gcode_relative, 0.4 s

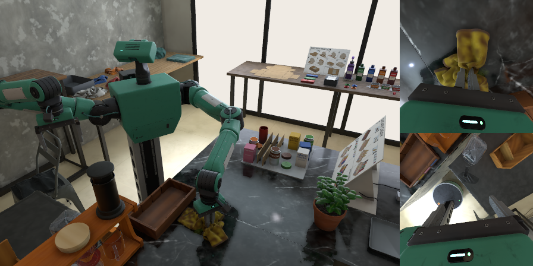R 383 -430 355, 0 0 -100, 0 -100 0, 110. L 722 -16 31, 1 0 -100, -1 -100 0, 8. Base. Camera 1383 -400 863, -77 41 -49, 49 87 -3

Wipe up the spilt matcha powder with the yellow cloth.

T1 G91 G1 X-0.2 Y0.7 Z0.3
T2 G91 G1 X-5.0 Y-39.2 Z-1.8 A0.0 B0.0 C0.0 S4.1
